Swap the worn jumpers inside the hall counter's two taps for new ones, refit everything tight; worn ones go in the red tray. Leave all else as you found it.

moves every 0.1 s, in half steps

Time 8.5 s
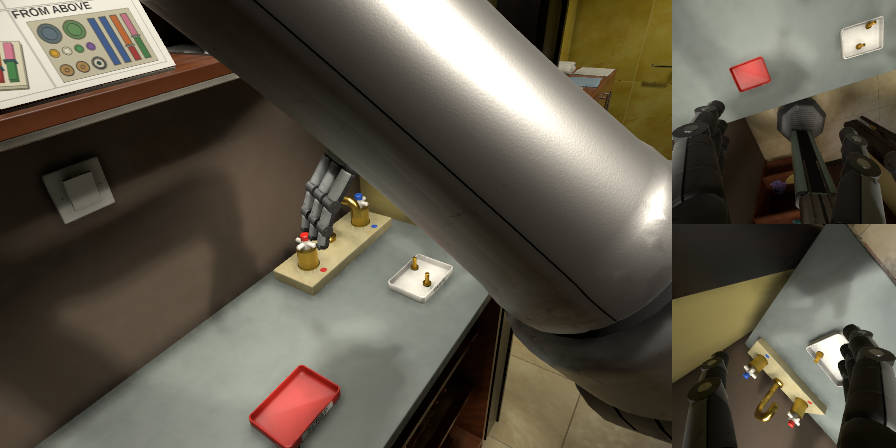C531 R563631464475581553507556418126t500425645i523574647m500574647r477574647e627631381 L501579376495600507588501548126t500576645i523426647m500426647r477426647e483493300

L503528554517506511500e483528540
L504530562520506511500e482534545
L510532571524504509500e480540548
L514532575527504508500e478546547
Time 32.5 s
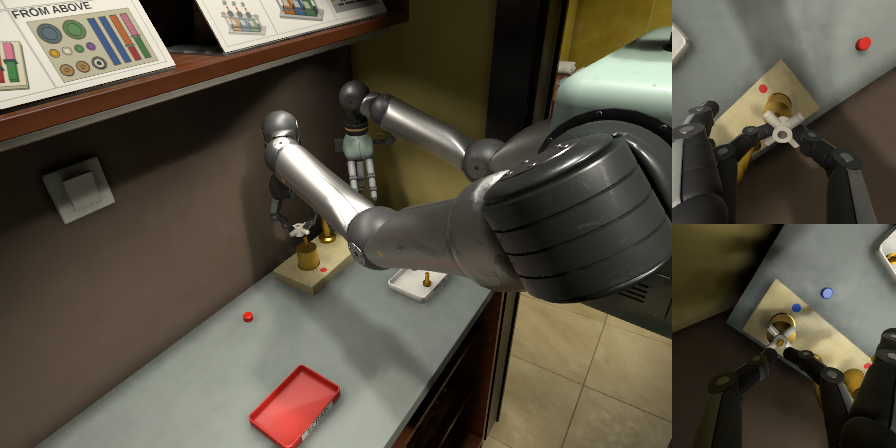C531 R503631509498600504509504401005t500484645i523602629m500506647r477603629e569597450 L464633461502600500401502486018t500517644i523422645m500482646r477411640e508597387

R502486496t500501500m500508500
R502462496t500495500m500512500
R500452497t500491500m500515500r500501499
R502466496t500489500m500513500r500500499
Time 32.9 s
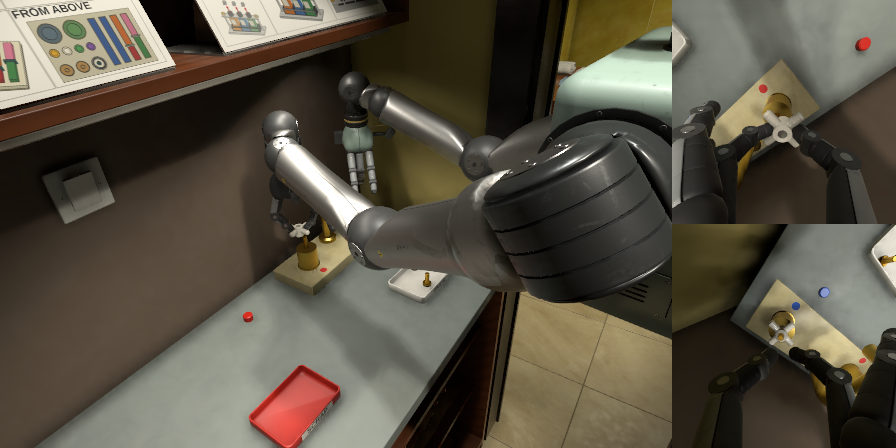C531 R503625509498600504509504401016t500482645i523602629m500515647r477603629e567595450 L464633461502600500401502486018t500518645i523422645m500481646r477411640e508597387

R502494496t500488500m500513500
R502528499500504500500t500488500m500512500r500501499
R500552500499510498500m500508500r500504496
R494562505496518495500r500504496
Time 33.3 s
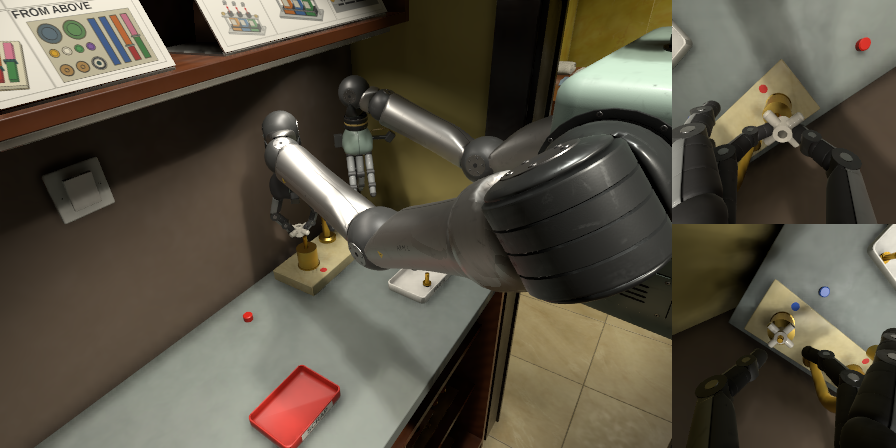C531 R503630509499600503506503400042t500470645i523602629m500529647r477600631e568596451 L464633461502600500401502486018t500518645i523422645m500481646r477411640e508597387

R491552504496520495500r500503498
R496524501r500504497
Rr500502498
hold
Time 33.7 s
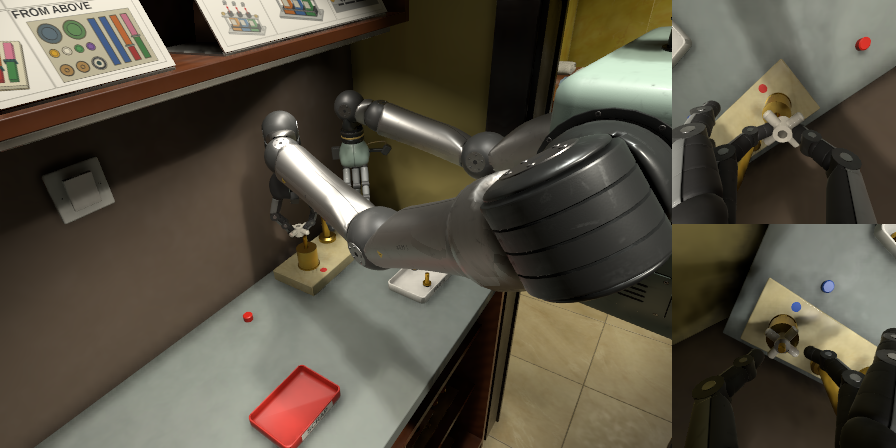C531 R501637510502600501497501400046t500467645i523602629m500531647r477603629e569595452 L464633461502600500401502486018t500518645i523422645m500481646r477411640e508597387

hold
Rr500502498
hold
hold
hold
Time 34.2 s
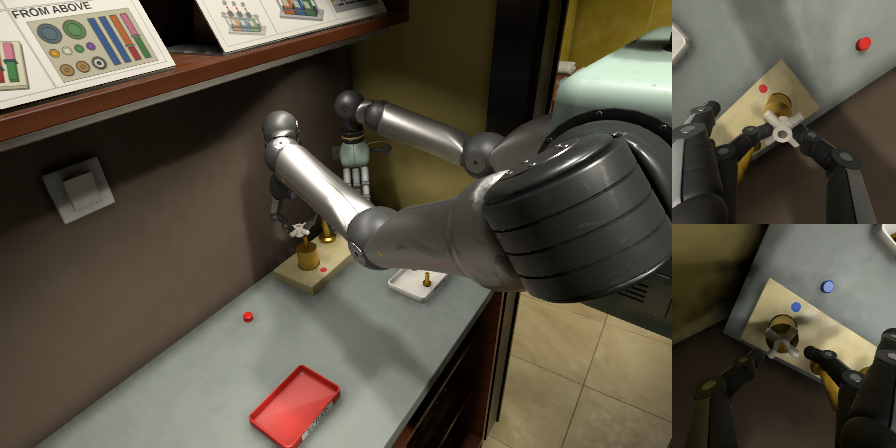C531 R501637510501600501497501400046t500467645i523602629m500531647r477601631e569595452 L464633461502600500401502486018t500518645i523422645m500481646r477411640e508597387

R502512499t500503500m500497500r500502498 L492500486
R502528499t500505500m500495500 L481506475
R502532499t500505500m500495500 L470512465501500502500
R500524497t500505500m500495500 L466514458
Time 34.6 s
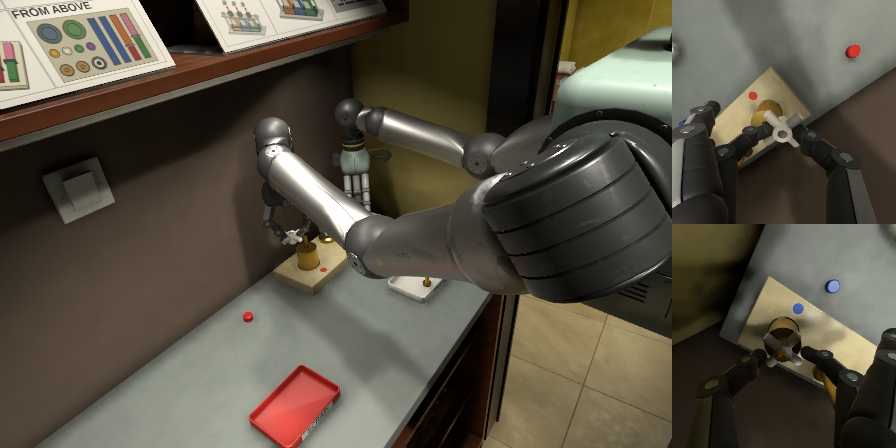C531 R501643510501600501497501400037t500471645i523602629m500526647r477600632e569595453 L459635455501600501401501486018t500518645i523422645m500481646r477411640e507599385

R502514496t500506500m500495500 L462516451
Rt500506500m500495500 L460520445
Rt500505500m500495500 L458524442
Rt500506500m500495500 L455526438
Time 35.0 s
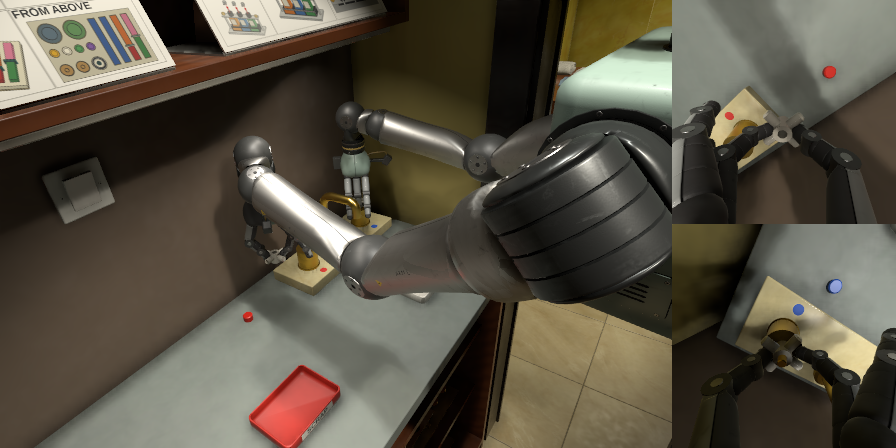C531 R501644510501600501497502400026t500477645i523602629m500521647r477600632e570596453 L450640444501600501401501486018t500518645i523422645m500481646r477411640e505604379

Rt500505500m500495500 L454524437
Rt500501500m500495500 L455526434
Rm500495500 L459526436
Rt500505498i500499500m500495498 L460528438
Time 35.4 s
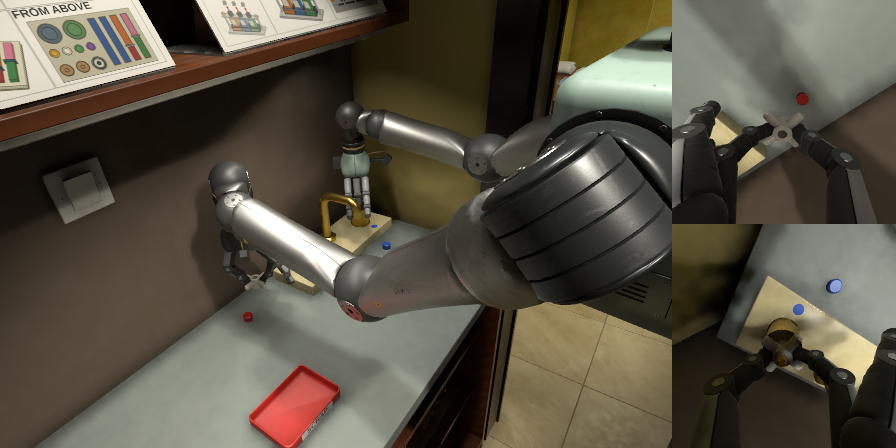C531 R501644510501600502497502400022t500478646i523602629m500517647r477600632e570596453 L440646430501600501401501486018t500518645i523422645m500481646r477411640e502609372

Rt500511496i500497503m500488495r500499500 L462526441
Rt500516494i500494505m500481491r500496503 L463528442
Rt500516494i500494505m500481491r500494505 L468530449497500500500
R502492496i500492506r500495503 L473534455
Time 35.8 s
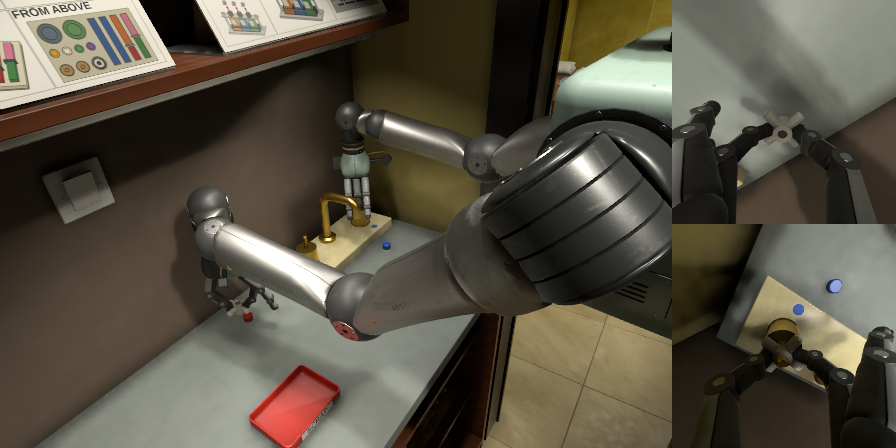C531 R501644510501600501497502400017t500480645i523594636m500515646r477593637e570596453 L432653418501600500401501486018t500518645i523422645m500481646r477411640e499612366

R502472496i500494504r500497502 L479536463
R503450498i500497502r500497502 L485538471
R503444498m500482492r500494504 L492538483
R506452495500502503500 L501538494
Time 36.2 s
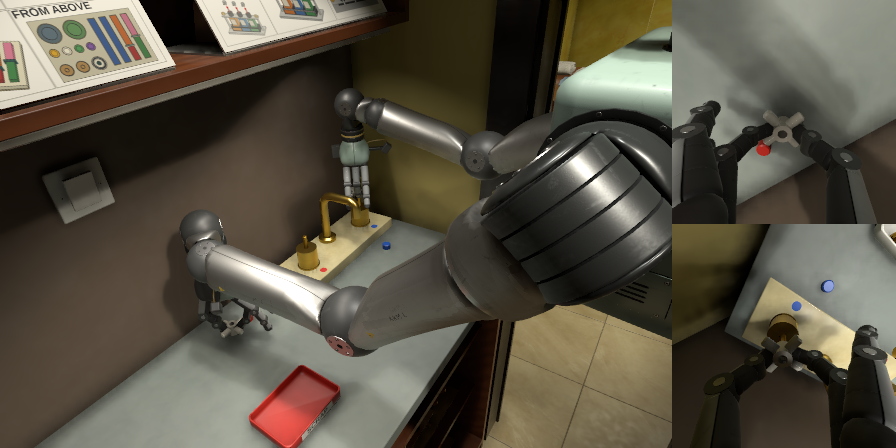C531 R501635510501600502497502400017t500480645i523586642m500515646r477588641e568594453 L429662413501600499401501486018t500518645i523422645m500481646r477411640e497614361

R523470487502506506500t500510497i500502498m500488496r500497502 L504528499
R544488479507512510500t500506498m500493498r500499501 L503516500
R563514470510520513500t500507498m500491497 L503504500
R573538464507526512500t500509497m500488495r500501499 Lt500494497m500511496
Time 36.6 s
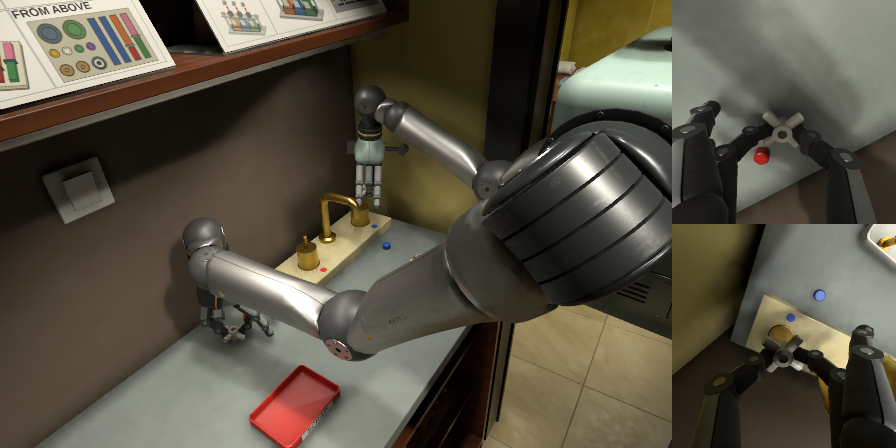C531 R511635505493599507485506401018t500480645i523584643m500516646r477586642e573607445 L429665413501600500401501486018t500517645i523422645m500481646r477411640e496614359

R574560458502530506500t500510497m500486495r500502498 Lt500492497m500513495
R567570456498530501500t500511496m500484493 Lt500491496m500515494
R563574457495528496500t500513495m500482492 L502502499t500489496m500516494
R555572460491526492500t500514495m500480491 Lt500488495m500518493
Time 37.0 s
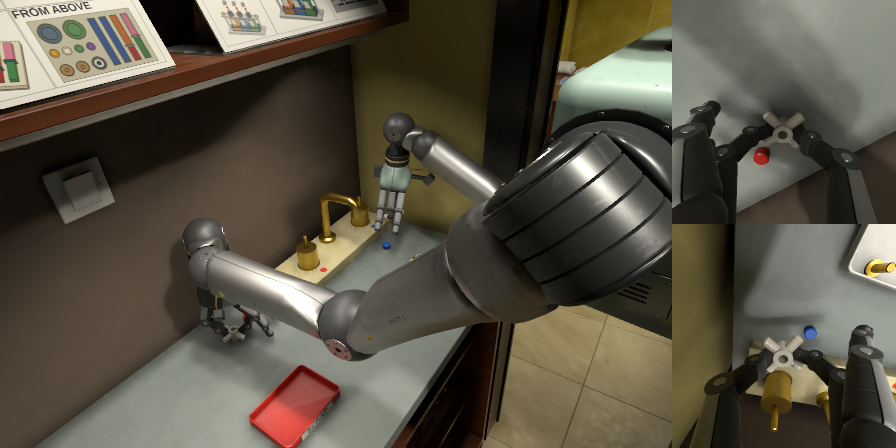C531 R525650495494600507464505407017t500481645i523584643m500516646r477584643e585623432 L429665414501600500401501486017t500517644i523422645m500482646r477411640e496614359

R544566466489522489500 Lm500519492
R535558470489518489500 Lt500488495
R519542483 Lm500519493
R508532494
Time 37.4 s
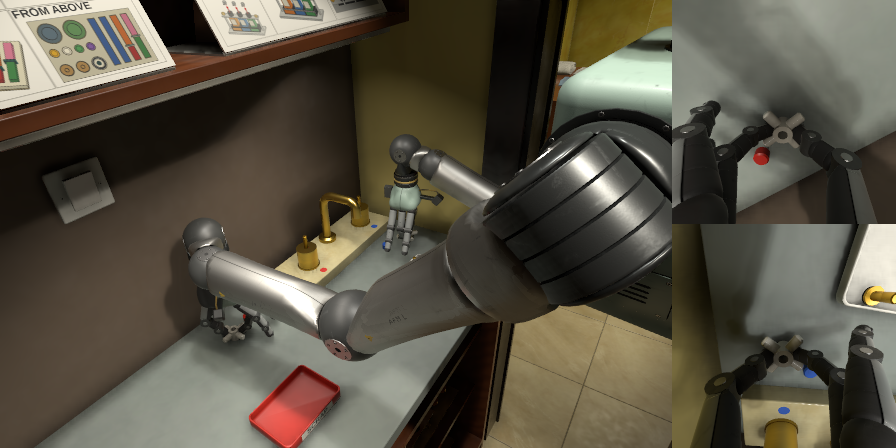C531 R532662490501600501455501411017t500481645i523584643m500516646r477583643e591628428 L429666414501600500401501486017t500517644i523422645m500482645r477411640e496614359

R500522500500500500500
R500516500
R502508499
hold
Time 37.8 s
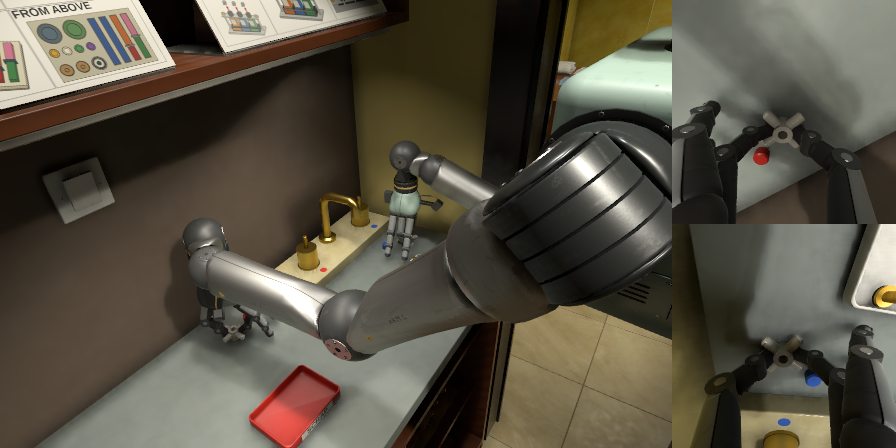C531 R532665491501600501455501411017t500481645i523584643m500516646r477583643e593628428 L429665414501600500401501486017t500517644i523422645m500482645r477411640e496614359

R502498499
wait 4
R501500502
hold
hold
hold
Lt500491497m500515495r500501500
Lt500504503i500501501m500500502r500504503
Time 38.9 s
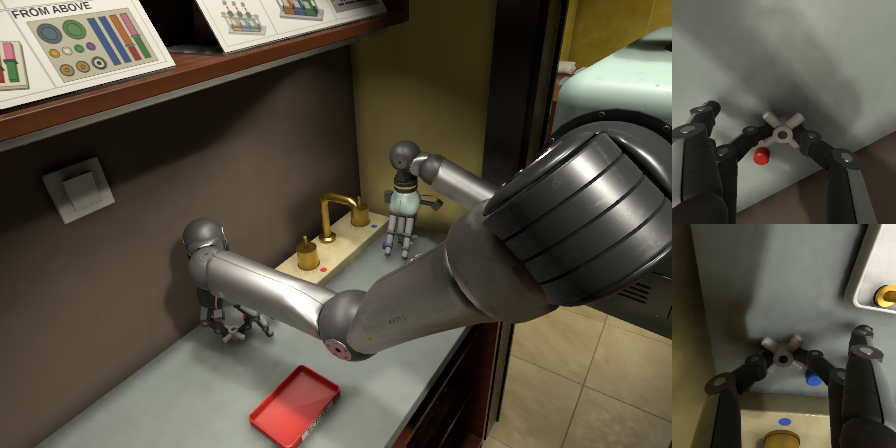C531 R532665491501600501455501411017t500481645i523584643m500516646r477583643e593628429 L429665413501600500401501486017t500517644i523422645m500482646r477413641e496614359

Lt500532507i500502501m500475506r500509504
Lt500551503i500503501m500458504r500512505
Lt500547499i500503501m500452499r500510504
Lm500467496
